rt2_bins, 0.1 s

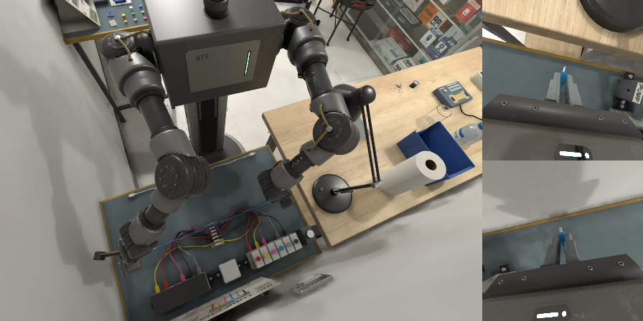R 535 -470 52, 2 -42 -91, -100 -7 1, 11. L 493 172 52, -3 42 -91, 100 7 0, 11. Base. Camera 645 -186 1020, -33 22 -92, 32 94 11

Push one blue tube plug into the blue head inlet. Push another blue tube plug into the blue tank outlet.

0 128 129 124 127 128 131 255 128 127 124 128 128 126 255 128 128 128
